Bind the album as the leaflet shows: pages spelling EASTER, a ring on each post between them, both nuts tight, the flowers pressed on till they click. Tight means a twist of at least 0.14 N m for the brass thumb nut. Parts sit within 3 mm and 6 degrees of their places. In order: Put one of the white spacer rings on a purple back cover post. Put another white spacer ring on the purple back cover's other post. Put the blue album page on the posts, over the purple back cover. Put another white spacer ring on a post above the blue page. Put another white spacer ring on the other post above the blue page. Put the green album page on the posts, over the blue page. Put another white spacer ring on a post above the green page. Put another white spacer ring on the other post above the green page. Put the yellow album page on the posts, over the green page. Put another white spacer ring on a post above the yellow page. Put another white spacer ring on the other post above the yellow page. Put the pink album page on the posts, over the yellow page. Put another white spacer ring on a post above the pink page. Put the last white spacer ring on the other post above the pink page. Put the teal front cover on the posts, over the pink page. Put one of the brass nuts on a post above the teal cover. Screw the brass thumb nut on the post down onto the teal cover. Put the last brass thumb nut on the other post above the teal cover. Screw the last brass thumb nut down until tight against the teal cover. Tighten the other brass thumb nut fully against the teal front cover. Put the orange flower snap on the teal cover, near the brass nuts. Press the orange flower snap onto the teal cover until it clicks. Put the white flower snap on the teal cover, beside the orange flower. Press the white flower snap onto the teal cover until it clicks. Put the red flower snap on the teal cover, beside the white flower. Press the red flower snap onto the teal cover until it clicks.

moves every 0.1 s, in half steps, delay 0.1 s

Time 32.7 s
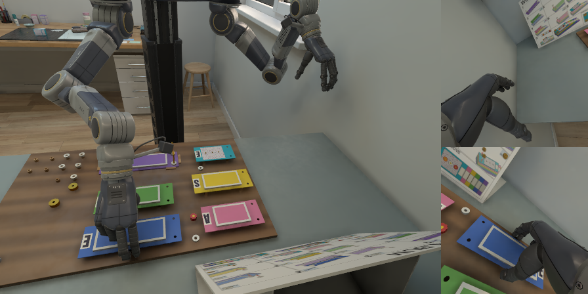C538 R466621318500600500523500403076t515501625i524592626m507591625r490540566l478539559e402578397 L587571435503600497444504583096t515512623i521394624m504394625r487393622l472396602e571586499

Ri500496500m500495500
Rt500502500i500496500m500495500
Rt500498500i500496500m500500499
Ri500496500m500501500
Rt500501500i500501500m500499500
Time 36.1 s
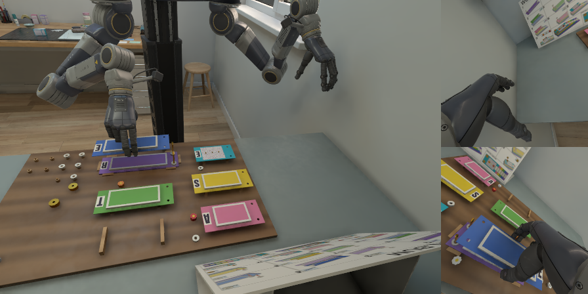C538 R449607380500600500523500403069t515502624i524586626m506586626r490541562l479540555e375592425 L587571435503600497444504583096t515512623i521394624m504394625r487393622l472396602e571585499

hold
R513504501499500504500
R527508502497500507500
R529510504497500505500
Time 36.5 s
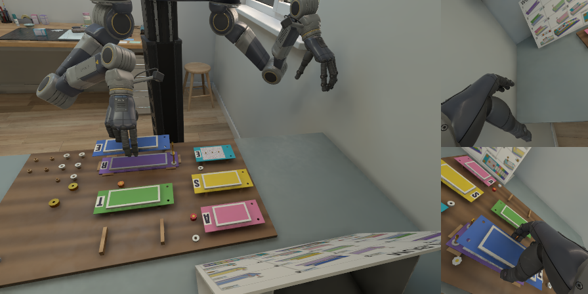C538 R450607380499600500523500403069t515502624i524586626m506586626r490541562l479540555e377592423 L587571435503600497444504583096t515512623i521394624m504394625r487393622l472396602e571586499

R521510504
R511510504
R503508503
R498508502
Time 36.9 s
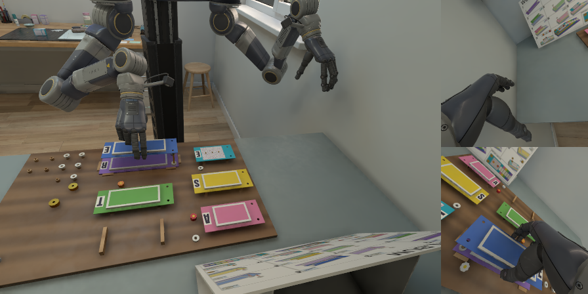C538 R455609380496600498523499403069t515502624i524586626m506586626r490541562l479540555e380592420 L587571435503600497444504583096t515512623i521394624m504394625r487393622l472396602e571586499

R498506500
R498504500
R498502498
R500500500
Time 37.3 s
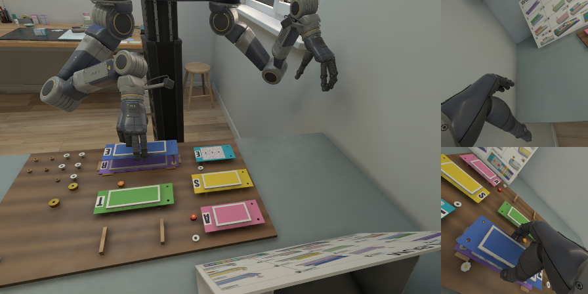C538 R455611380497600498523499403069t515502624i524586626m506586626r490541562l479540555e380593421 L587571435503600497444504583096t515512623i521394624m504394625r487393622l472396602e571586499

hold
R499500504
R497500507
hold
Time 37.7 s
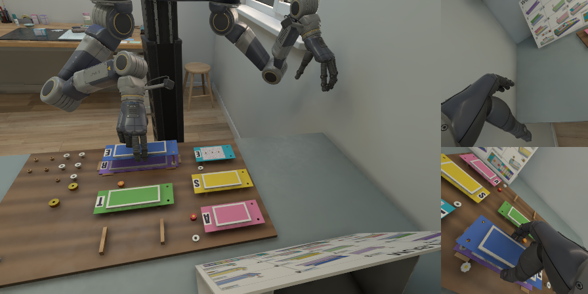C538 R455611380497600498523499403069t515502624i524586626m507586626r490541562l479540555e380593421 L587571435503600497444504583096t515512623i521394624m504394625r487393622l472396602e571586499

R498500500
hold
R500502500
hold
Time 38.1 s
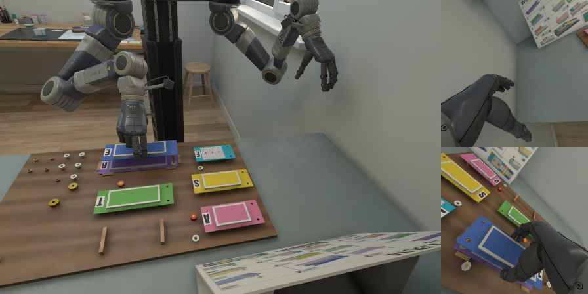C538 R454611380497600498523499403069t515502624i524586626m507586626r490541562l479540555e380594422 L587571435503600497444504583096t515512623i521394624m504394625r487393622l472396602e571586499

hold
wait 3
R498502500
R498506500
R498508502
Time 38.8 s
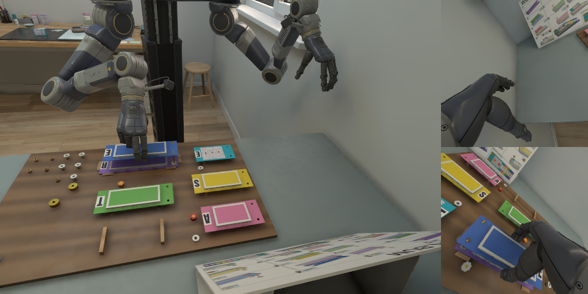C538 R455612380497600498523499403069t515502624i524586626m507586626r490541562l479540555e380594422 L587571435503600497444504583096t515512623i521394624m504394625r487393622l472396602e571586499

R498508502
R498504500
hold
R500500500
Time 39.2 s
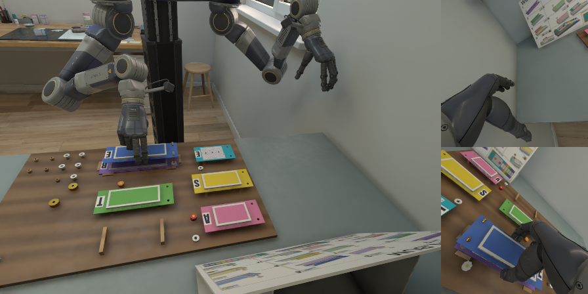C538 R454614380497600498523499403069t515502624i524586626m507586626r490541562l479540555e380594423 L587571435503600497444504583096t515512623i521394624m504394625r487393622l472396602e571586499

hold
R500502502
R499502504
hold
R497500503
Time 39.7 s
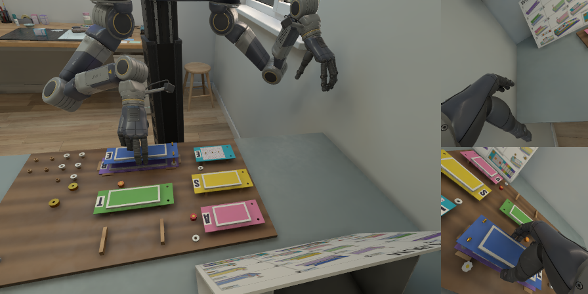C538 R455614380497600498523499403069t515502624i524586626m507586626r490541562l479540555e380595423 L587571435503600497444504583096t515512623i521394624m504394625r487393622l472396602e571586499

R498502500
hold
R500506500
R498512502e495498503
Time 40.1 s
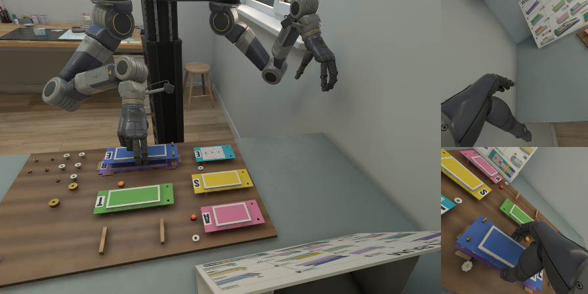C538 R455615380497600498523499403069t515502624i524586626m507586626r490541562l479540555e380595424 L587571435503600497444504583096t515512623i521394624m504394625r487393622l472396602e571586499

R498516502
R498516500
R498516500
R500514502
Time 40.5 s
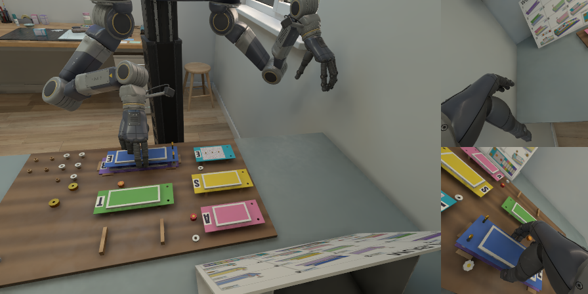C538 R454618380496600498523499403069t515502624i524586626m507586626r490541562l479540555e379595425 L587571435503600497444504583096t515512623i521394624m504394625r487393622l472396602e571585499

R498514502
R498514502i500499500r500500499
Rt500501500m500499500
R498502500t500499500i500501500m500501500r500500501
